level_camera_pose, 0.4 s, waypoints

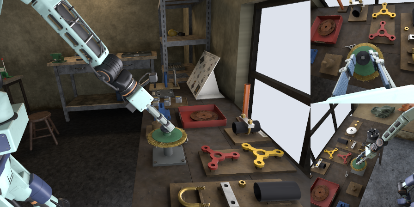R 13 328 686, 57 79 23, 38 0 -93, 45. Base. Camera 471, -2 34 94, 100 7 0
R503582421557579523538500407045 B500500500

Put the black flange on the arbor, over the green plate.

R503584421557579523538500407031
